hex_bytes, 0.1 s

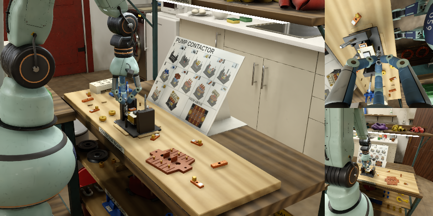R -123 453 1204, 0 100 0, -98 0 22, 9, tips 0 -13 146, 11 6 146, -11 5 146. Base. Camera 589, 0 37 93, 100 0 0

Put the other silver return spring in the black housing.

7FE80381980A81E800FFF800800800800800800800800800800800800
